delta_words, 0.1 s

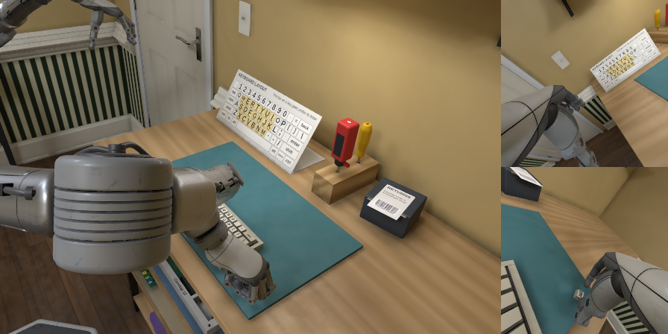R 25 652 479, 5 100 -2, 90 -5 -43, 12, tips 16 31 122, 18 71 124, 7 47 80, -11 44 71. L -398 381 1149, 0 100 0, -80 0 -60, 104, tips 9 10 133, 25 -112 135, 7 -113 135, -11 -113 131. Base. Camera 675, 3 58 81, 100 -5 0

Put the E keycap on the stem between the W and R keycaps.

R down 6 away 1 close 4t501504500i501496500m500500500r500500500 L right 0 tipaway 0 B500500500
